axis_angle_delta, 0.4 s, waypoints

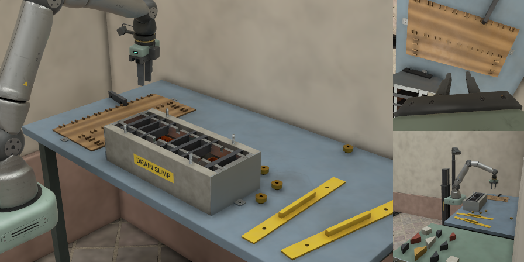R 565 58 156, -2 6 -100, 94 35 0, 33. Base. Camera -527 -1312 777, 63 65 -42, 72 -70 -2

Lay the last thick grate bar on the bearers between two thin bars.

position: 3.9 14.6 -0.6; rotation: -0.10 -0.02 -1.00 21.4
base: 0.0 0.0 0.0
